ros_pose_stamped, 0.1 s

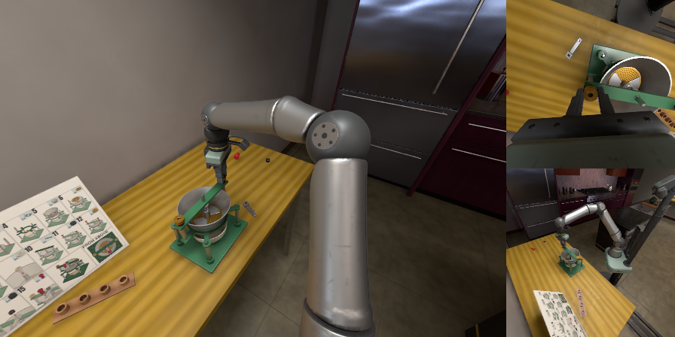R 591 81 216, 0 0 -100, -89 46 0, 27. Base. Camera 15 128 703, 75 -21 -62, -26 -96 0
pose: {position: {x: 0.5913, y: 0.0814, z: 0.2160}, orientation: {x: -0.518, y: 0.856, z: 0.001, w: 0.000}}
gripper: {position: 0.0265}
base: {forward: 0.0000, left: 0.0000, turn_left: 0.000}

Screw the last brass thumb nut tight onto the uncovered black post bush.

pose: {position: {x: 0.5902, y: 0.0813, z: 0.2160}, orientation: {x: -0.303, y: 0.953, z: 0.000, w: 0.000}}
gripper: {position: 0.0156}
